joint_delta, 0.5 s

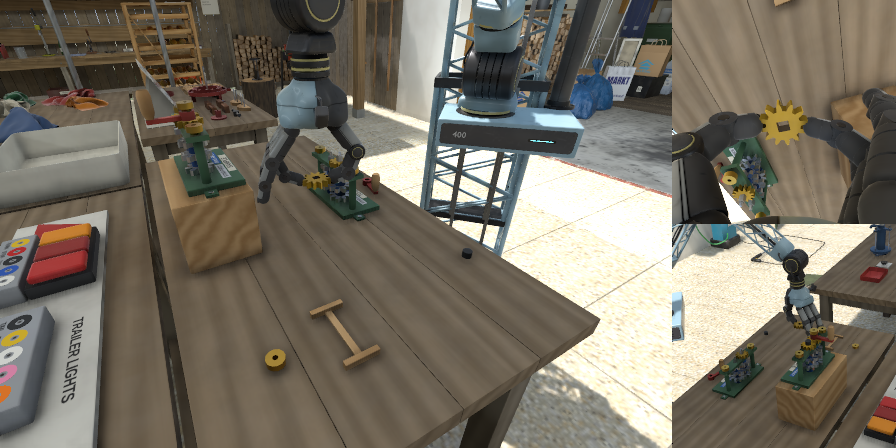R joints 11 29 -18 101 11 51 26, 659 -279 179, 1 0 -100, 49 -87 1, 42, tips 0 -35 158, 30 95 176, 0 31 160, -30 95 176. Torso joints 450. Base. Camera 1179 -36 436, -79 -31 -52, -36 93 -2

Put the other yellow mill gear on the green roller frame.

R562406493620468474355485t500508497i500500500m500486494r500500500 B500500500
